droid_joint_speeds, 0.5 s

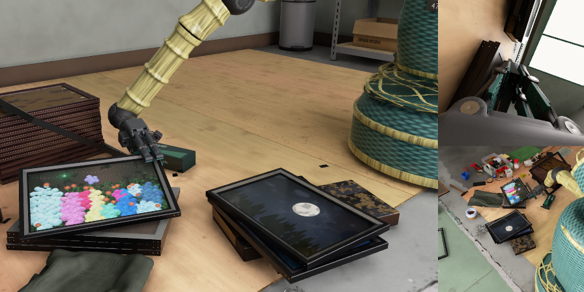R joints 83 19 -15 47 -93 97 124, 856 -372 111, 18 95 -25, 5 25 97, 15. Torso joints 55. Camera 1425 572 593, -60 -71 -38, -76 65 0

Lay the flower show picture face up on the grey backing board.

[-0.04, 0.00, 0.00, -0.08, -0.02, 0.03, 0.08, 0.78, 0.000]
